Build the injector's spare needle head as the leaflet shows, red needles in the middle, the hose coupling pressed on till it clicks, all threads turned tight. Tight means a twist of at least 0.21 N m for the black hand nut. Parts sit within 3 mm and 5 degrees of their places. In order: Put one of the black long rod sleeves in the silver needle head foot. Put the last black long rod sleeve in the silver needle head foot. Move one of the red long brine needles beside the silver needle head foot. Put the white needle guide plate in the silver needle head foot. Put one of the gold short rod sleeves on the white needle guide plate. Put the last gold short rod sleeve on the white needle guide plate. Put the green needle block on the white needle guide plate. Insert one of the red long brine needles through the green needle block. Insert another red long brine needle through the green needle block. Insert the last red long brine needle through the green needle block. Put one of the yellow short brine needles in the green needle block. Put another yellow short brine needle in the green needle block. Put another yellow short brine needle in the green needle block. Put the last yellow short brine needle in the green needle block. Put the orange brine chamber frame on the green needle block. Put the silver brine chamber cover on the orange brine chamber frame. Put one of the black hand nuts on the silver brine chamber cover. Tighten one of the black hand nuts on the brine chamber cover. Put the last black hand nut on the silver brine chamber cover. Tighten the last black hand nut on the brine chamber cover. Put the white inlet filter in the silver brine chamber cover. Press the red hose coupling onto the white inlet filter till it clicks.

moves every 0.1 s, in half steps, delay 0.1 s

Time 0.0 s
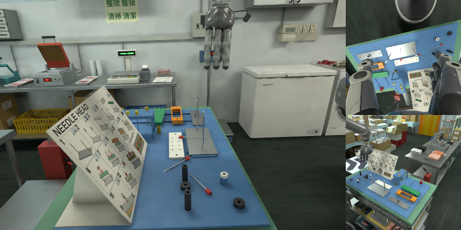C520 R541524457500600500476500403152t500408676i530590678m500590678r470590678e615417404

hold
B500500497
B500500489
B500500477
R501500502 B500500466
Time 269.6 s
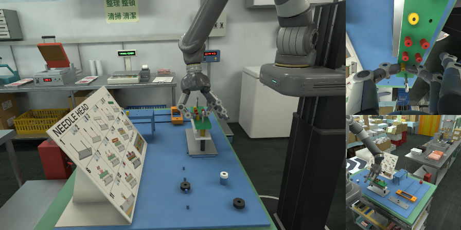C520 R522578450506597475599496511009t500482657i530600674m500514660r470601674e571431445

Rt500502499m500497498
Rt500501500m500499500
Rt500499500m500501500
Rt500498500m500502500
Rt500496500m500503500
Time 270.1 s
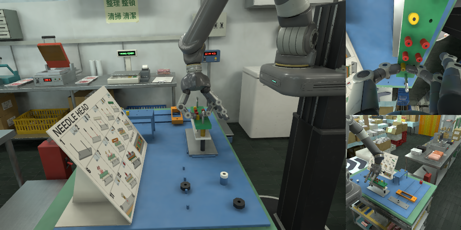C520 R522578450506597475599496511010t500482658i530600674m500515660r470601674e571431445

Rm500503500
Rt500498500i500505498m500503500r500504498
Ri500514492r500514492
Ri500516490r500516490
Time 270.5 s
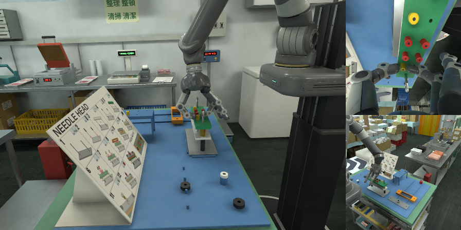C520 R522578450506597475599496511017t500479658i530601673m500518660r470601673e571431445

Ri500514490r500513490
Ri500511491r500510492
Ri500508493
R500498500r500509492
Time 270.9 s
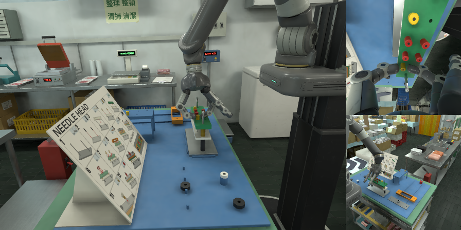C520 R522578450506597475599496511018t500478657i530619662m500519660r470616664e571431445

R500492500r500505496
R498484501502498499500i500502499r500504496
R491472504502492499500r500503497
R478462510500482500500
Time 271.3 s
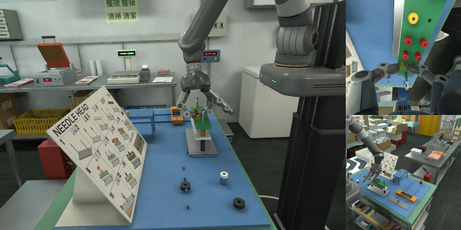C520 R522576450507597475599496511018t500478658i530624657m500519660r470623658e573430445

R460458520498466501500
R446456527500454500500
R435458532500444500500
R427462535500438500500
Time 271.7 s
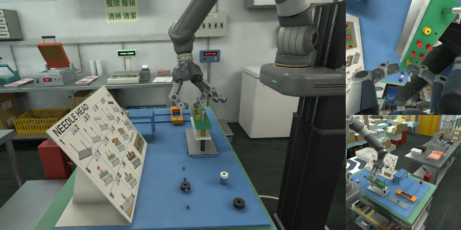C520 R514567454512597477594497535018t500478658i530625657m500520660r470625657e572430447

R424470537500436500500
R422478538500436500500
R419488537498436501500
R417494538499436503500
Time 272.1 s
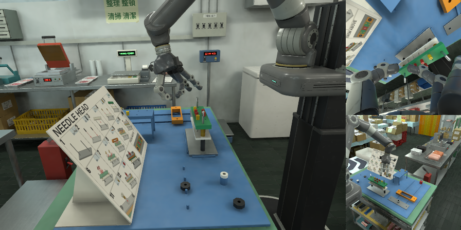C520 R498560462521597486566496575018t500478658i530625657m500520660r470625657e561437450

R419498540499436503500
R419500537498438501500
R417500538498438501500
R417502538499436503500
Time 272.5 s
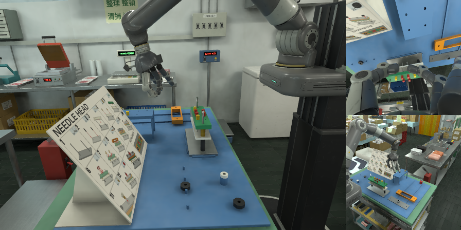C520 R480559471525597496523498597018t500478658i530625657m500520660r470625657e548448453

R419506537499436503500
R421510536498436501500
R421518536498436501500
R422526535499436503500
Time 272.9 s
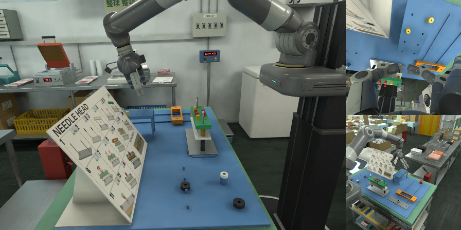C520 R462560480524597508473499596018t500478658i530625657m500520660r470625657e537461459

R427530535499440503500
R432532531499442503500
R441532527499450503500
R454526521499462503500
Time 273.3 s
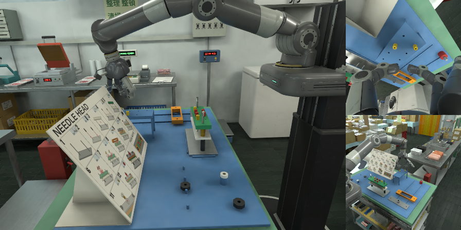C520 R445566488518597517432500574018t500478658i530625657m500520660r470625657e529478466

R470516513499474503500
R481510508499484503500
hold
hold
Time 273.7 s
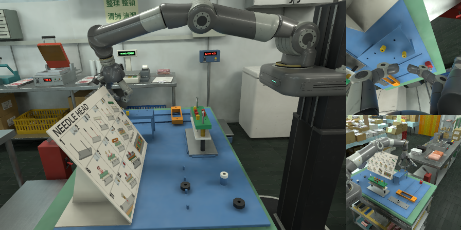C520 R438570491514597520418500557018t500478658i530625657m500520660r470625657e526486470

hold
R500500500
hold
hold
hold
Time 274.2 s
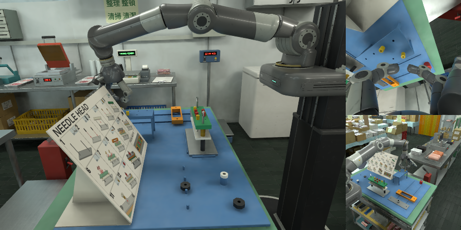C520 R438570491513597520417499556018t500478658i530625657m500520660r470625657e526486469

R499508498
R497518499
R496532498499498498500
R496538498
R499538498
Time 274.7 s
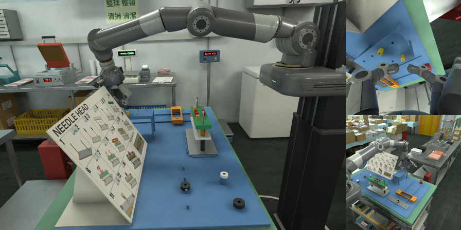C520 R437574491513597520417500556018t500478658i530625657m500520660r470625657e525490470

R500528500
R500520500
R498512501
hold
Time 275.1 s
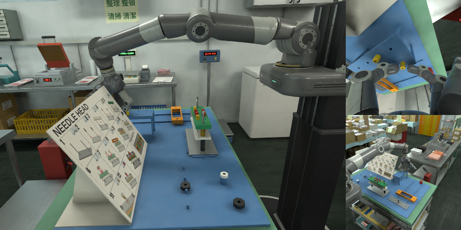C520 R437581491514597520417500556018t500478658i530625657m500520660r470625657e524494470

hold
hold
Rt500505501m500495500
hold
Rt500505500m500495500
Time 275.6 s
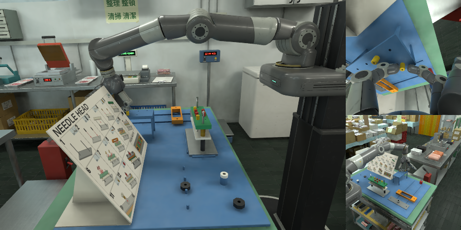C520 R437582491514597520417500556016t500479658i530625657m500519660r470625657e524495470

Rt500504500m500494500
Rt500500499i500499501m500497498r500499501
Rt500501498i500495504m500495497r500493506
Ri500493506
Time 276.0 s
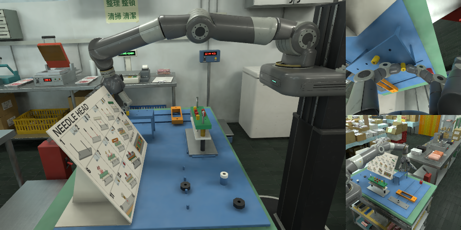C520 R437581491514597520417500556009t500482659i530625657m500515661r470625657e524495470

Rt500504498i500493506m500495497r500492506
Ri500492506m500495498r500492506
Ri500492506r500492506
Ri500493505r500492505
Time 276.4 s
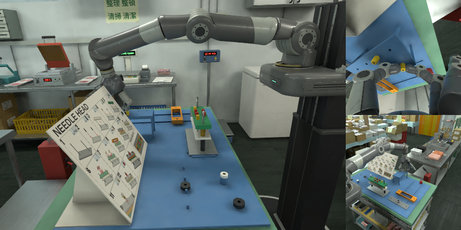C520 R437582491514597520417500556009t500482658i530616664m500514660r470615664e524495470

R500498500i500493505r500492505
R500494500r500492505
R500482500r500492504
R502462499
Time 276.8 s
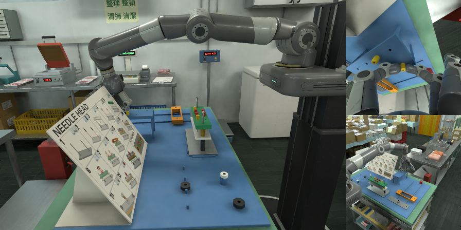C520 R437581491514597520417500556009t500482658i530608670m500514660r470606671e524494470

R502442499
R500430500
R503424501
R509420499
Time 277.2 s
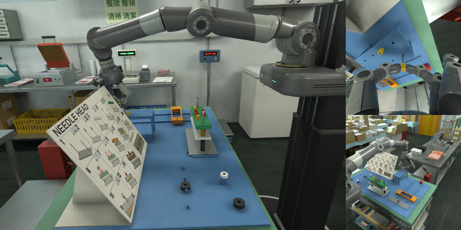C520 R437570491513597520417500556009t500482658i530607671m500514660r470600673e525488470

R524420496500502500500
R543428493500504500500
R559436492501504497500e547398476
R573450490501504497500
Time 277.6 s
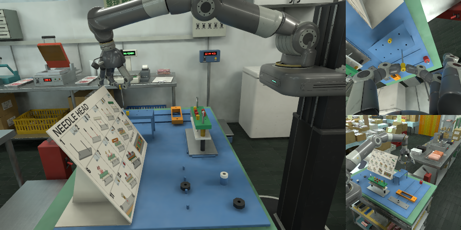C520 R442553490513597519418500557009t500482658i530607671m500514660r470600673e530473467

R580462487500506500500
R591474485500506500500
R601484483501506497500
R609494483501506497500e574430463
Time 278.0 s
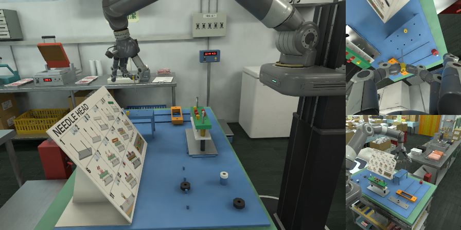C520 R459544487513597519420499560009t500482658i530607671m500514660r470600673e544450460

R614498484501506497500e579434464
R619498480501506497500e584434478
R624498480501506497500e588436491
R625502481501506497500e588440501
